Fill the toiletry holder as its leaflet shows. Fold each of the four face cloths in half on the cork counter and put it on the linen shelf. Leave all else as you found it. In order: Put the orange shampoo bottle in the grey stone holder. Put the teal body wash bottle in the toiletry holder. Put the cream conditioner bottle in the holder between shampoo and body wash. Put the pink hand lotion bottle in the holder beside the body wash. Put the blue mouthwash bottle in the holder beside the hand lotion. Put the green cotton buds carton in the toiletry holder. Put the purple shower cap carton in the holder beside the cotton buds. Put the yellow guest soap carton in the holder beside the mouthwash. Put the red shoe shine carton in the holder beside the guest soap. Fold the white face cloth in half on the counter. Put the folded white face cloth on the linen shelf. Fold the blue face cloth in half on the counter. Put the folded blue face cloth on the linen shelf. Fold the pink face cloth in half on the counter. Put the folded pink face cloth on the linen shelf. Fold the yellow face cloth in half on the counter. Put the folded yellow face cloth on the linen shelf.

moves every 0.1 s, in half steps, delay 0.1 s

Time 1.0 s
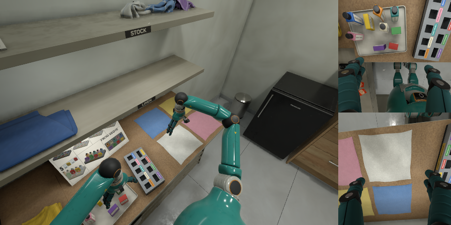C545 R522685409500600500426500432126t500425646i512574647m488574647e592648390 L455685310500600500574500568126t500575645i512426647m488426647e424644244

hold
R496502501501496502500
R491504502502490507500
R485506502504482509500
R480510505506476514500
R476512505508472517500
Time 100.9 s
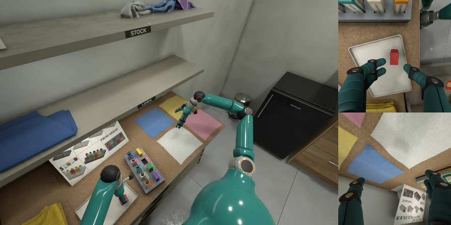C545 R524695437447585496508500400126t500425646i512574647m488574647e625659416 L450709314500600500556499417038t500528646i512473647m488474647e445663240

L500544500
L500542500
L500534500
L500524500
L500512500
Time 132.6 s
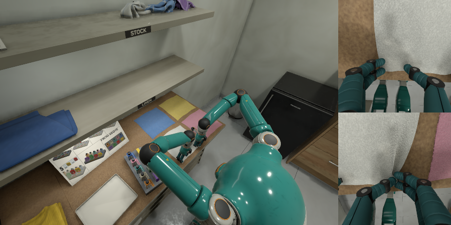C545 R563731407502600502571497570000t500495642i512507645m488506644e621645443 L536731381499600500571501570037t500527645i512473646m488473646e487643334

Lm500502500
L502504501m500502500
L503504503t500498500i500503500m500502500
Lm500502500
hold
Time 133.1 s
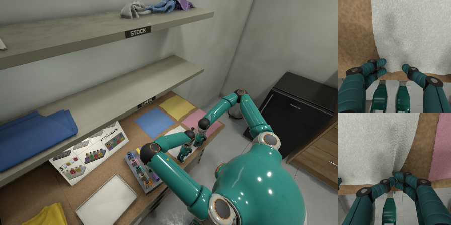C545 R563731407502600502571497570000t500495642i512507645m488506644e621645443 L537732382499600500571501570032t500524644i512475646m488475646e488643334

Lt500498500i500503500m500503500
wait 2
Lt500498500i500503500m500502500
L502504501t500497500i500504500m500503500
hold
L504504501t500497499i500504499
L503504503t500497499i500504499m500503500
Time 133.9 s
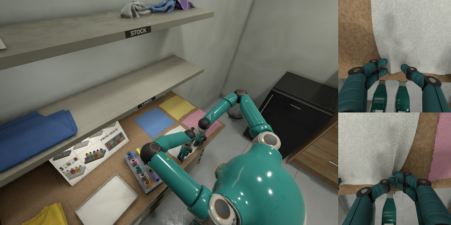C545 R563731407502600502571497570000t500495642i512507645m488506644e621645443 L537731382499600500571501570026t500521645i512477646m488478646e488643335

L503504503t500497499
Li500503500
L504502501t500498500m500503500
L503502503i500502500
L505504504t500498500i500502500
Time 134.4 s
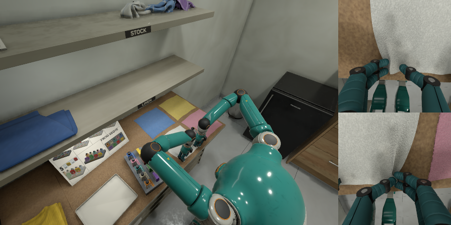C545 R563731407502600502571497570000t500495642i512507645m488506644e621645443 L538732383499600500571501570021t500518644i512480646m488480646e488643335

Li500503500m500503500
L503502503t500499500
L505502504t500499500m500504499
L505504504i500503499
L503504503t500499500
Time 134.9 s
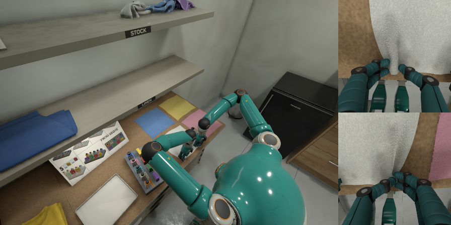C545 R563731407502600502571497570000t500495642i512507645m488506644e621645443 L538732383499600500571501570017t500516644i512482646m488482646e489643336

L503502503t500499500m500503500
L503502503i500502500
L503502503
L503502503t500499500i500502500
Lm500502500
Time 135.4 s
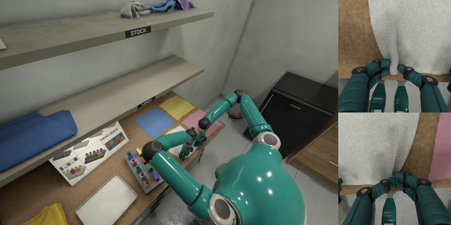C545 R563731407502600502571497570000t500495642i512507645m488506644e621645443 L539732384499600500571501570014t500514643i512484645m488483646e489643337

hold
L502502501i500502500m500502500
hold
Lt500499500
Lt500498500i500502500m500503499
Lt500492498i500507498m500508498
Lt500485494i500513495m500514495
Lt500484493i500514495m500514495
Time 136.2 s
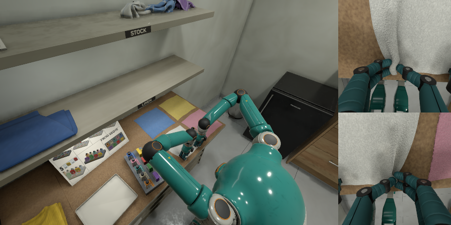C545 R563731407502600502571497570000t500495642i512507645m488506644e621645443 L539732384499600500571501570005t500510643i512488645m488487645e490643337

Li500512495m500514495
Lt500487494i500511496
L500502500
R500500500
R500496500 L500498500t500486493i500512495m500512495
R499492502 L500492500
R499486502498500501500 L499486498
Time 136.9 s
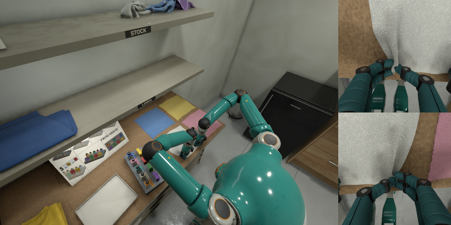C545 R563730407502600502571498570000t500495642i512507645m488506644e621644443 L539731384499600500571501570000t500508643i512490645m488491644e490643337

R499480502 L499480498i500512495
R499476502 L499476498
R497476503499500502500 L498474499501500498500
R497472503 L498470501
R496468505 L497466503
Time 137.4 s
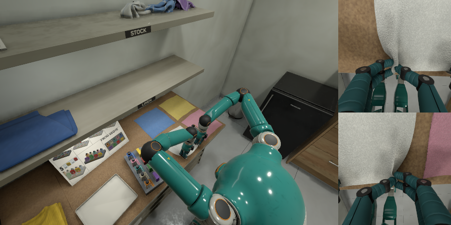C545 R563724408500600501571500570000t500495642i512507645m488506644e624641443 L539724384500600500571500570000t500508643i512490645m488491644e489639334

R496460505498500499500e508474494 L496460505
R494454507 L494454505
R494450507 L494452505
R496452507 L493454504
R495452509 L494450507
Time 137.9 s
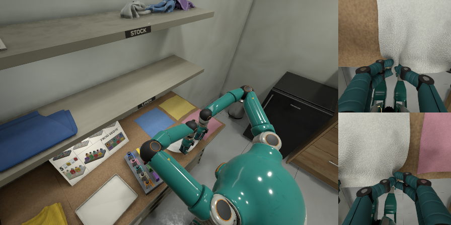C545 R562711409500600500571500570000t500495642i512507645m488506644e627635441 L538712385500600500571500570000t500508643i512490645m488491644e489633331

R494452507 L494450507
R494460505 L494460505
R496470505 L495470503e504482493
R497484503 L497484503e507484498
R500494500 L499494502e501496498
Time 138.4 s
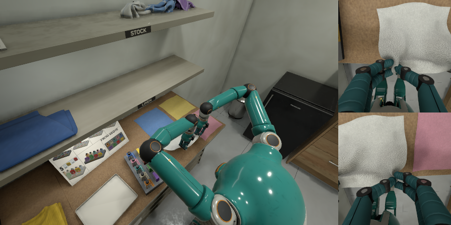C545 R560702411500600500571500570000t500495642i512507645m488506644e628632440 L536703386500600500571500570000t500508643i512490645m488491644e489629329

hold
hold
hold
hold
R500488500 L501488498
R500474500 L501474498
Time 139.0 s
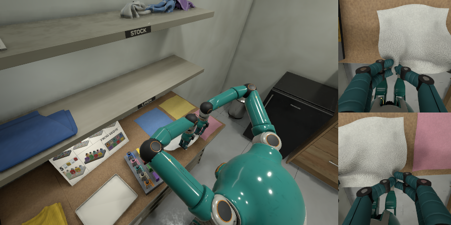C545 R561701411500600500571500570000t500495642i512507645m488506644e629632440 L536702386500600500571500570000t500508643i512490645m488491644e489628329

R501458498e509476492 L503458497
R501448496 L504448495
R501444496 L501444496
R502444494 L501444496
R501442496 L501442496
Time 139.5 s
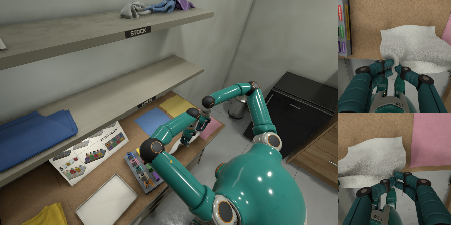C545 R561687410500600500571500570000t500495642i512507645m488506644e630626438 L537688385500600500571500570000t500508643i512490645m488491644e491623326

R501442496 L502442494
R503444497 L502444494e510472486
R503446497 L501446496
R501456496e503478488 L503456497
R499468498 L502468499
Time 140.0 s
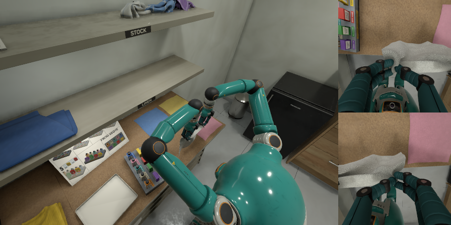C545 R562673409500600499571500570000t500495642i512507645m488506644e631621435 L537673384500600500571500571000t500508643i512490645m488491644e493616323

R501484498 L501484498
L500494500
hold
R500500500
hold
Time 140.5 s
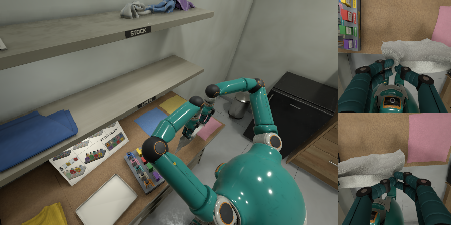C545 R562671408500600500571500570000t500495642i512507645m488506644e631620435 L538671384500600500571500571000t500508643i512490645m488491644e493615323

hold
hold
hold
hold
hold
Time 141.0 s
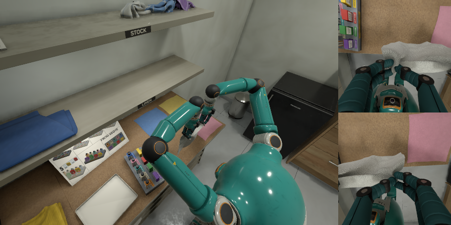C545 R562671408500600500571500570000t500495642i512507645m488506644e631620435 L538671384500600500571500571000t500508643i512490645m488491644e493615323

hold
hold
hold
hold
hold
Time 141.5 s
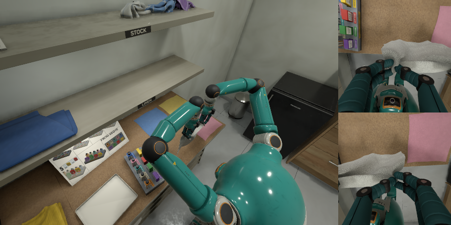C545 R562671408500600500571500570000t500495642i512507645m488506644e631620435 L538671384500600500571500571000t500508643i512490645m488491644e493615323

hold
hold
hold
hold
hold
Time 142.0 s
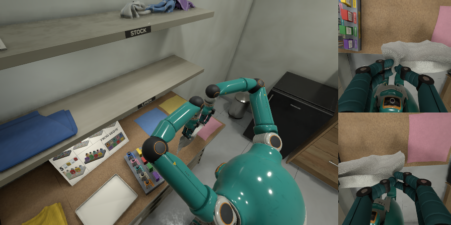C545 R562671408500600500571500570000t500495642i512507645m488506644e631620435 L538671384500600500571500571000t500508643i512490645m488491644e493615323

hold
hold
hold
hold
hold
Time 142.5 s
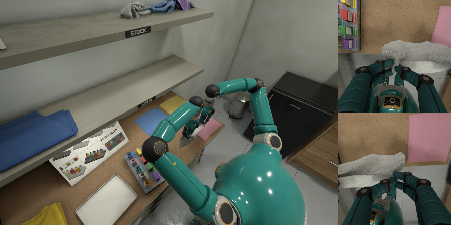C545 R562671408500600500571500570000t500495642i512507645m488506644e631620435 L538671384500600500571500571000t500508643i512490645m488491644e493615323

hold
hold
hold
hold
hold
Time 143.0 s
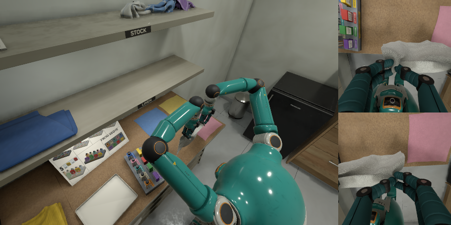C545 R562671408500600500571500570000t500495642i512507645m488506644e631620435 L538671384500600500571500571000t500508643i512490645m488491644e493615323

hold
hold
hold
hold
hold
hold
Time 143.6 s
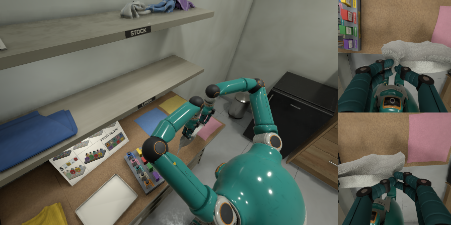C545 R562671408500600500571500570000t500495642i512507645m488506644e631620435 L538671384500600500571500571000t500508643i512490645m488491644e493615323

hold
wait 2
R504504495 L504504493
R508508486 L508510486
R513514477 L513514477
R519518472 L517516471
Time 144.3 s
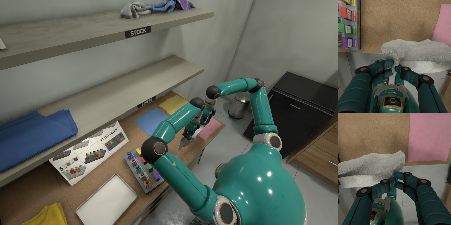C545 R563672406500600500571500570000t500495642i512507645m488506644e632620435 L539673381500600500571500571000t500508643i512490645m488491644e493616321

R519518470 L517520470
R517520471 L517522471
R505524483 L505524483
R492528498 L492526500
R482526513 L482526513e495510503
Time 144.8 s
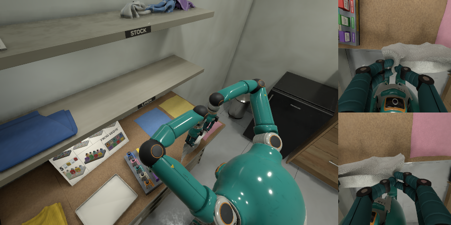C545 R566679400500600500571500570000t500495642i512507645m488506644e632621436 L541679376500600500571500571000t500508643i512490645m488491644e491617320

R474520524 L475520522
R472518525 L474516526
R472518525e485504502 L472518525
R474518526 L472518525
R474516526 L474518526
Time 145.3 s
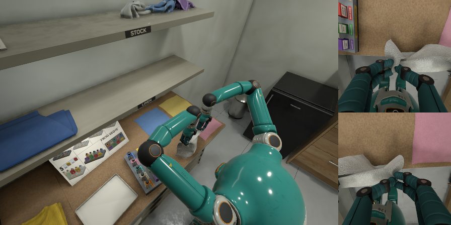C545 R558684407500600499571500570000t500495642i512507645m488506644e627623436 L534684382500600500571500571000t500508643i512490645m488491644e489621322

R474520526 L474520526
R473520528501500502500 L473518528502500501500
R473522528 L473520528501500502500
R471520527501500502500 L471522527501500502500
R471522527 L471524527
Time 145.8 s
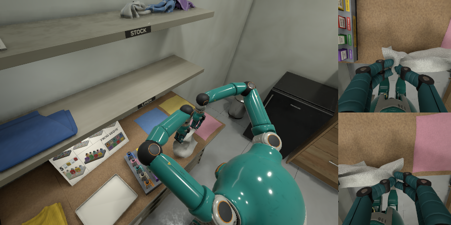C545 R551689414499600500571501570000t500495642i512507645m488506644e622628438 L527690389499600500571500571000t500508643i512490645m488491644e488625325

R471522527504500501500 L471524527502500501500
R473524528 L473522528
R474524526501500502500 L471522527503500503500
R473524528 L471522527
R473522528501500502500e480508498 L473524528e503512511
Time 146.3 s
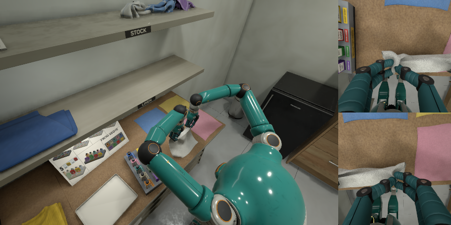C545 R543696422498600501571500570000t500495642i512507645m488506644e617632438 L519696397498600502571500570000t500508643i512490645m488491644e488630328

R471522527 L473524528502500501500
R471522527 L474522526
R473524528503500503500 L472524525501500502500
R473526528 L473524528503500503500
R473524528503500503500 L473524528503500503500
